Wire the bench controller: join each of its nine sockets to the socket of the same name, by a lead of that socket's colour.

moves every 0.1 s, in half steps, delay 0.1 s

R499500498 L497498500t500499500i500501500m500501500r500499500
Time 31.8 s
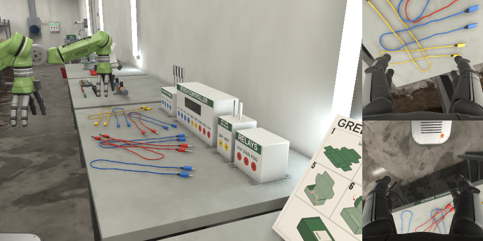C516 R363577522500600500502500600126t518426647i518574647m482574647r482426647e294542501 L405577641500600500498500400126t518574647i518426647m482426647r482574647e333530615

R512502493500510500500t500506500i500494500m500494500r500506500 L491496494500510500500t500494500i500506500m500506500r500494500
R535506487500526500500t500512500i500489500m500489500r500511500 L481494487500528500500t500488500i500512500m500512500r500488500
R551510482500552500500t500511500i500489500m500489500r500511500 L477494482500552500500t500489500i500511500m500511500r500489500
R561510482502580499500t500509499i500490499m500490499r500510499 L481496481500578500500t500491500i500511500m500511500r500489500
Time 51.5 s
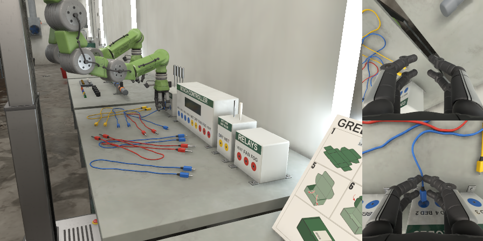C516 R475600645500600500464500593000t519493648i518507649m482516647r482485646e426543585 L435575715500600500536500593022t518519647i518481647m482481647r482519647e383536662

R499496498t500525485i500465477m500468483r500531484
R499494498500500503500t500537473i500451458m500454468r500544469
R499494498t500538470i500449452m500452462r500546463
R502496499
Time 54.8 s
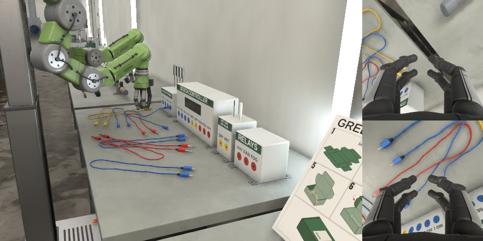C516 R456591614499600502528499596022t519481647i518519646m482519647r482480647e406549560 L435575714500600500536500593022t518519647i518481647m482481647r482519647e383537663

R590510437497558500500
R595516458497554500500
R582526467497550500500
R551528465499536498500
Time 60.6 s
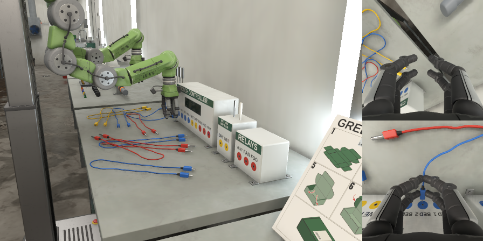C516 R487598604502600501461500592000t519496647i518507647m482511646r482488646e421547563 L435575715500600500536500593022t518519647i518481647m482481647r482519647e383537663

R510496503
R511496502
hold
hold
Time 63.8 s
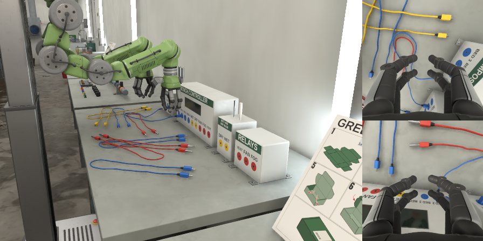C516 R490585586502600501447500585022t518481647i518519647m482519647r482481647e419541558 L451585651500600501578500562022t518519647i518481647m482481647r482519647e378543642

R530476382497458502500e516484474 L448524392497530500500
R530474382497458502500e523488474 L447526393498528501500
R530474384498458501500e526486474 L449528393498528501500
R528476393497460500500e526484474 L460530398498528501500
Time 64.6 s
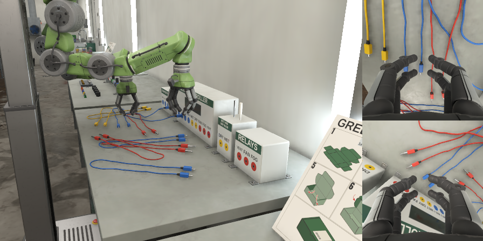C516 R501576542500600501412499547022t518481647i518519647m482519647r482481647e426534546 L436597610500600501596499529022t518519647i518481647m482481647r482519647e366549638

L497504492498502501500
L497500500
hold
hold
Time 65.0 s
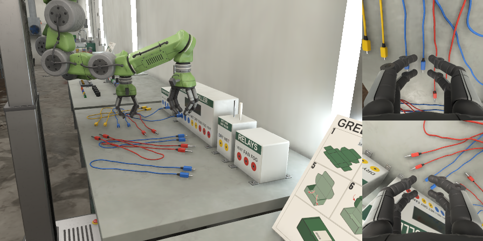C516 R502576540500600500411500546022t518481647i518519647m482519647r482481647e427533545 L436598607500600500596500528022t518519647i518481647m482481647r482519647e366549637

R497498500
hold
hold
R497498502 L497498502
hold
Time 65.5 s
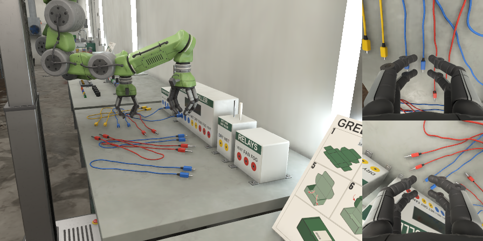C516 R502576540500600500411500546022t518481647i518519647m482519647r482481647e427533545 L436598607500600500596500528022t518519647i518481647m482481647r482519647e366549637

R497498502
R497498502
hold
hold
L498520501
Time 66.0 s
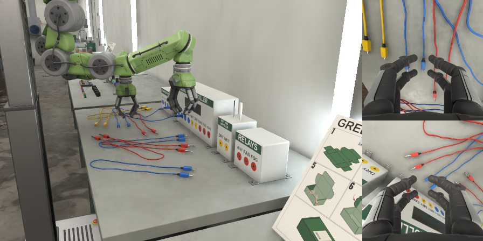C516 R501576540500600500411500546022t518481647i518519647m482519647r482481647e427533545 L436598607500600500596500528022t518519647i518481647m482481647r482519647e366549637

L500542503500502500500
L500546503
L498538504
L497522502
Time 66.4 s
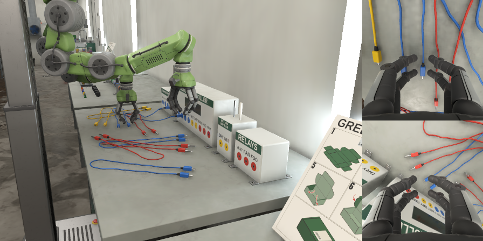C516 R502576540500600500411500546022t518481647i518519647m482519647r482481647e427533545 L436606608499600500596501527022t518519647i518481647m482481647r482519647e366552637

L498510501
L497502500
hold
Li500499500
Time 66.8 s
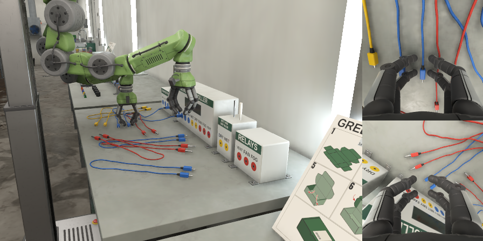C516 R501575540500600500411500546022t518481647i518519647m482519647r482481647e427533545 L436608608500600500596500527021t518519647i518482647m482481647r482519647e366553637

hold
Lt500497500i500503500m500503500r500498500
L497498500t500495500i500505500m500505500r500495500
Lt500494500
L497496500t500494500i500505500m500505500r500495500
Lt500495500i500505500m500505500r500495500
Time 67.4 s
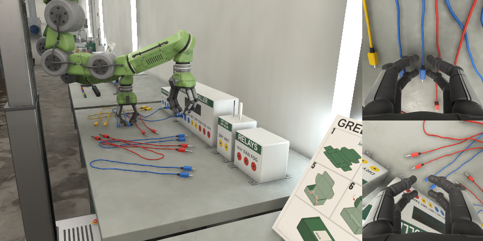C516 R502576540500600500411500546022t518481647i518519647m482519647r482481647e427533545 L436608608500600500596500527013t518514647i518485647m482485647r482515647e366553637

Lt500495500i500505500m500505500r500495500
Lt500495500i500505500m500500499r500500499
Lt500495500i500505500m500500499r500500499
Lt500495500i500505500
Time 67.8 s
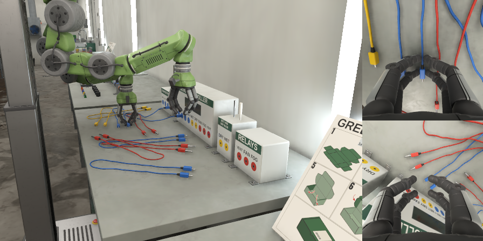C516 R501576540500600500411500546022t518481647i518519647m482519647r482481647e427533545 L436608608500600500596500527001t518508647i518491647m482487647r482513647e366553637

Lt500494500i500506500
Lt500494499i500507499
Lt500496498i500505498m500502500r500498500
L497500502t500488494i500517492m500513495r500487495
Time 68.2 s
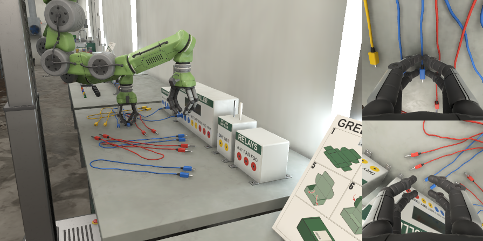C516 R501576540500600500411500546022t518481647i518519647m482519647r482481647e427533545 L436607608500600500596500527000t518506649i518492649m482486647r482514647e366553637

L497498502t500480489i500527485m500524489r500476489
L500492503t500475486i500534479m500530484r500470484
L500468507m500529484
L503444520499494498500
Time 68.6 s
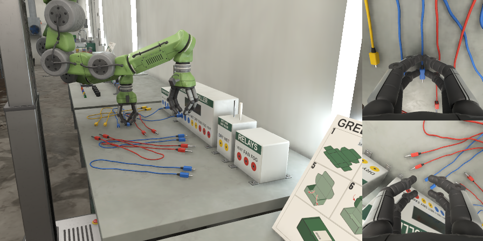C516 R501576540500600500411500546022t518481647i518519647m482519647r482481647e427533545 L436607608500600500596500527000t518504648i518493648m482488646r482511646e366553637

L507432547499468498500
L508438576500442500500
L511460596501426502500
L513484607501420502500
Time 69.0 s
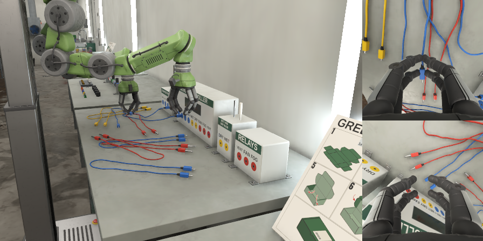C516 R501576540500600500411500546022t518481647i518519647m482519647r482481647e427533545 L438594617501600499588500547000t518504648i518493648m482488646r482511646e365547638

L516496610501418502500
L517500609502418499500
L519502607502418499500
L522502608503418500500
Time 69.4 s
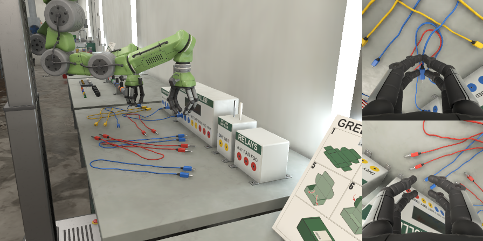C516 R502576540500600500411500546022t518481647i518519647m482519647r482481647e427533545 L442592640500600499546501589000t518504648i518493648m482488646r482511646e366544640

L529504605503418500500
L534506601502420499500
L545514586502432499500
L554520567502448499500
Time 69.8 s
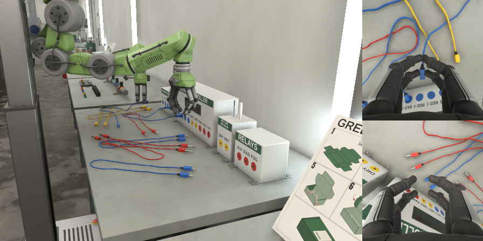C516 R501576540500600500411500546022t518481647i518519647m482519647r482481647e427533545 L448593662500600499488501599000t518504648i518493648m482488646r482511646e374542643

L552520544503472498500
L540516525503490498500
L521508509
L508502501
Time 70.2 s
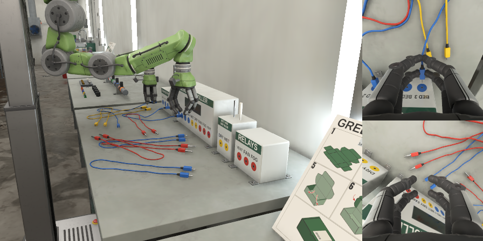C516 R502576541500600500411500546022t518481647i518519647m482519647r482481647e427533545 L458598672500600500464500593000t518504648i518493648m482488646r482511646e385542648

hold
hold
hold
hold
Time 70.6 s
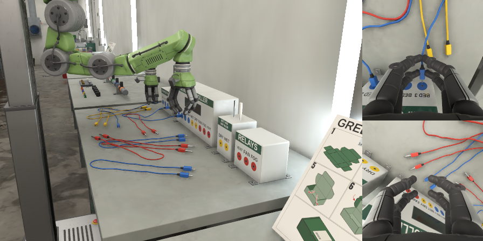C516 R501575540500600500411500546022t518481647i518519647m482519647r482481647e427533545 L459598673500600500464500593000t518504648i518493648m482488646r482511646e386542648

L508502504502504499500
L516504508500506497500
L515502507
L511500505
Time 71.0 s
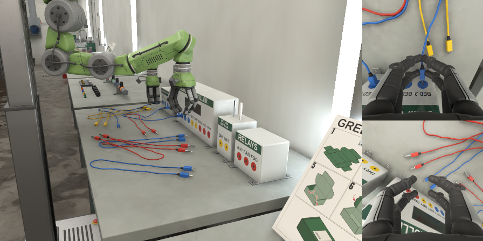C516 R501576540500600500411500546022t518481647i518519647m482519647r482481647e427533545 L462599674501600500467500594000t518504648i518493648m482488646r482511646e387542649

L507500502
L505496504
L505494504
L504494502
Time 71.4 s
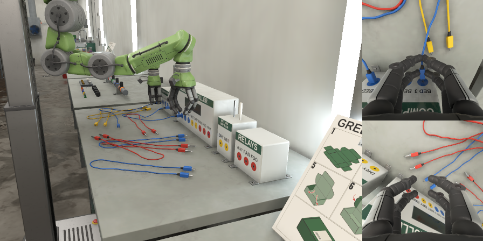C516 R501575541500600500411500546022t518481647i518519647m482519647r482481647e427533545 L463599674501600500467500594000t518504648i518493648m482488646r482511646e389542650

hold
hold
L501496502
hold
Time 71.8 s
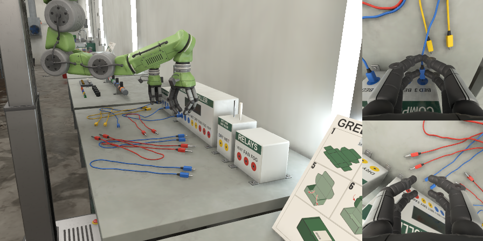C516 R501575541500600500411500546022t518481647i518519647m482519647r482481647e427533545 L464598675501600500467500594000t518504648i518493648m482488646r482511646e390542650

hold
L503496500t500474483i500537474m500534479r500467479
L504496502t500464472i500549457m500546464r500455464
L507498502t500463470i500550453m500548461r500453461
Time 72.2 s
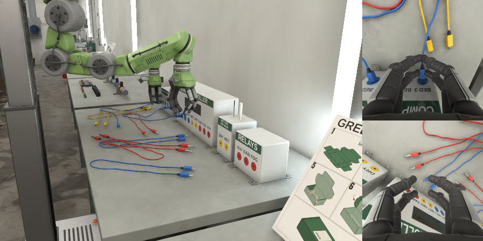C516 R501575541500600500411500546022t518481647i518519647m482519647r482481647e427533545 L464598675501600500467500594000t518503647i518493648m482489646r482511646e390542650

L510498503i500551453
L514496505m500547461r500453461
L518496507
L518496507
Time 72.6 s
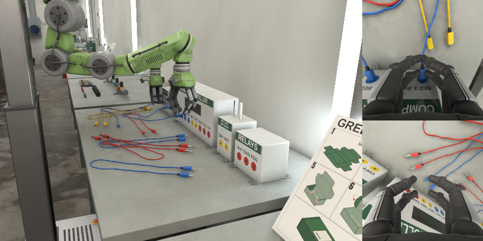C516 R501575540500600500411500546022t518481647i518519647m482519647r482481647e427533545 L466598675501600500467500594000t518502646i518493648m482489646r482511646e392541650

hold
L503496500
L497496500
L496496498
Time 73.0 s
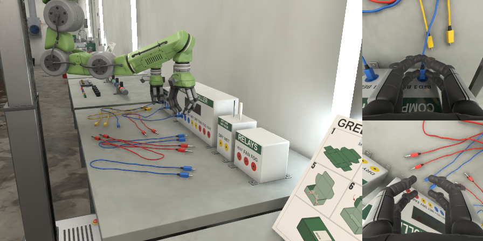C516 R501575540500600500411500546022t518481647i518519647m482519647r482481647e427533545 L466598676501600500467500594000t518502646i518493648m482489646r482511646e393541651

hold
hold
R493508470502510499500t500497500i500502500m500503500r500497500 L499496498t500465472i500550454r500453462
R494520440502524499500t500496500i500504500m500504500r500496500 L500498500t500475481i500540468m500537474r500462474
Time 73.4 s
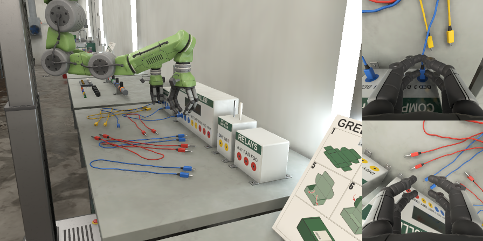C516 R502576540500600500411500546022t518481647i518519647m482519647r482481647e427533545 L466598675501600500467500594000t518502646i518493648m482489646r482511646e392541651

R492530411500548500500 Lt500498495i500513490m500514493r500486493
R492534397500568500500 L502496499t500515500i500491498m500494500r500505500
R490538391500578500500 L500494500t500516501i500486500m500492501r500508501
R493540391498582501500 L494488499t500515502i500484502m500491501r500508501
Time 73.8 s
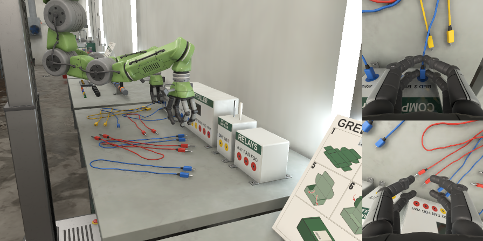C516 R500583521500600501436499577030t518477647i518523647m482523647r482477647e427538540 L466598675501600500467500594003t518511645i518492645m482487646r482514646e392541651

R494540393498582501500 L474470499t500506501i500492502m500494501
R493540396497580500500 L452452505500502500500t500501500m500498500r500501500
R493540401497576500500e509514479 L431442535500518500500t500498500i500501500m500501500e461492501
R495538412499568498500e506500481 L420440573501536502500m500501500e466494515
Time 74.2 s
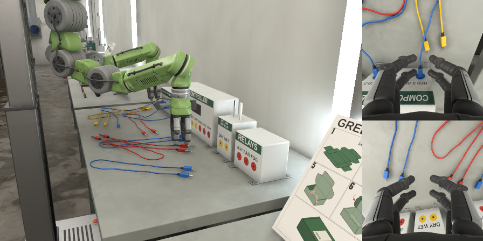C516 R499592498499600501490499599030t518477647i518523647m482523647r482477647e430544531 L460591676502600500469500595024t518520647i518480647m482480647r482520647e388540650

R498532432499548498500 L421448602500554503500t500499500
R500524453500528500500 L429458616500564503500
R501514474497512500500 L434464617500566503500
R500504493497504500500 L440468608501562504500
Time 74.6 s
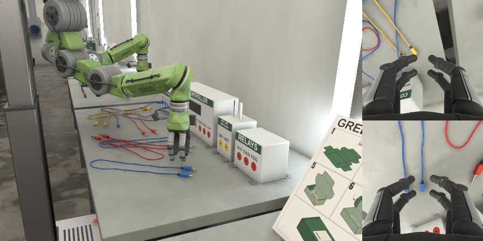C516 R499598485499600501522499598030t518477647i518523647m482523647r482477647e433544524 L445580697502600500508500600022t518519647i518481647m482481647r482519647e383538654

L451472585502544503500
L462480560501526502500
L478488531500512500500
hold
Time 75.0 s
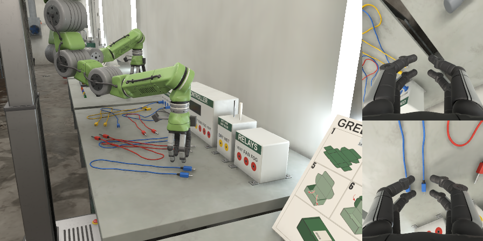C516 R499599485500600500522500598030t518477647i518523647m482523647r482477647e433544524 L436575714500600499535501594022t518519647i518481647m482481647r482519647e383536662

hold
hold
hold
hold
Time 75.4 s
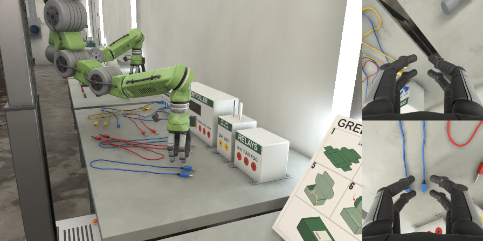C516 R499599484500600500522500598030t518477647i518523647m482523647r482477647e433544524 L436575714500600500536500593022t518519647i518481647m482481647r482519647e383536663

R501522504t500506500i500495500m500495500r500505500
R504544505500502500500
R502546503t500506500i500495500m500495500r500505500
R501530502t500506500i500495500m500495500r500505500
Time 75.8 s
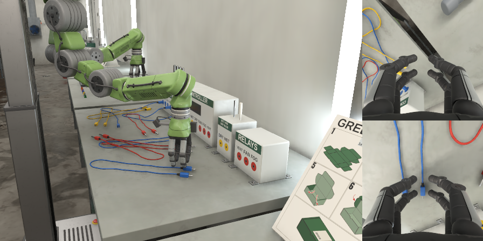C516 R499605485499600500523500597021t518482647i518519647m482519647r482481647e434546524 L436575714500600500536500593022t518519647i518481647m482481647r482519647e383536663

R498516501t500506500i500495500m500495500r500505500
Rt500506500i500495500m500495500r500505500
Rt500506500i500495500m500495500r500505500
Rt500506500i500495500m500495500r500505500
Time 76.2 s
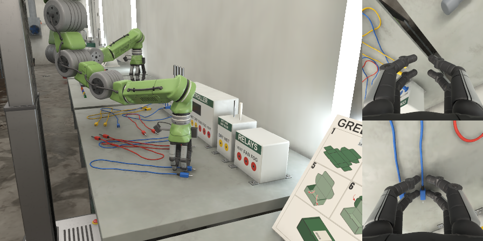C516 R500608485500600500523500597008t518489647i518514647m482514647r482486647e434547524 L436575714500600500536500593022t518519647i518481647m482481647r482519647e383536663

R497498500t500506500i500495500m500499500r500500499
Rt500506499i500495499m500500499r500500499
Rt500506499i500494499
Ri500493499
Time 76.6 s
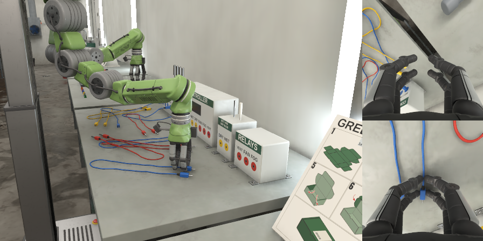C516 R500608485500600500523500597000t518495647i518511647m482514647r482486647e433547525 L436575714500600500536500593022t518519647i518481647m482481647r482519647e383536663

Rt500503498i500496498m500497499r500502499
Rt500511494i500485493m500486495r500513495
R497498500t500519490i500475486m500476489r500523489
R498490501t500523487i500468482m500470484r500529485
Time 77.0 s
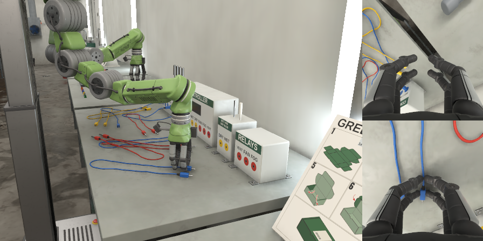C516 R500608485499600500523500597000t518495647i518510647m482512646r482488646e434547524 L436575714500600500536500593022t518519647i518481647m482481647r482519647e383536663

R496464508
R491438521e493500510 Le501498502
R487430554500494500500
R486440589500488500500
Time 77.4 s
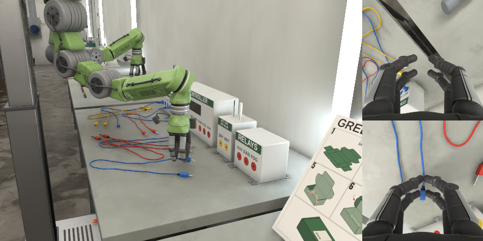C516 R499600488500600500523500597000t518496647i518509647m482512646r482489646e432547526 L436575714500600500536500593022t518519647i518481647m482481647r482519647e383536663

R488462613500484500500
R489488624503482500500
R487500628503482500500
R481504627501484502500
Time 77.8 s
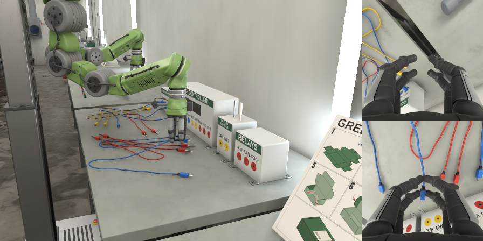C516 R497593512501600500511500599000t518496647i518509647m482512646r482489646e426548535 L436575714500600500536500593022t518519647i518481647m482481647r482519647e383536663

R472504624501484502500
R463502623503482500500
R457500621503482500500
R454500620501484502500
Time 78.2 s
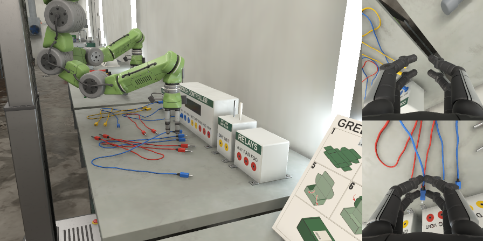C516 R491594538500600500499500600000t518496647i518509647m482512646r482489646e418551544 L436575714500600500536500593022t518519647i518481647m482481647r482519647e383536663

R453500619501484502500
R454500620503482500500
R457500621503482500500
R461498620503482500500
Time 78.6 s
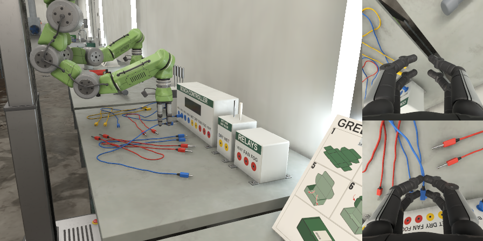C516 R482594563501600499486501599000t518496647i518509647m482512646r482489646e409553549 L436575714500600500536500593022t518519647i518481647m482481647r482519647e383536663

R466498624503484500500
R472498624501484502500e516494528
R477498625501482502500
R486500624503482500500
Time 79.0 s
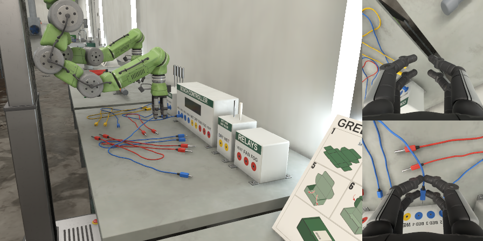C516 R475593589500600499475501597000t518496647i518509647m482512646r482489646e409553554 L436575714500600500536500593022t518519647i518481647m482481647r482519647e383536663

R507510611503486500500
R527516592503490500500
R538518562503494500500
R536516533
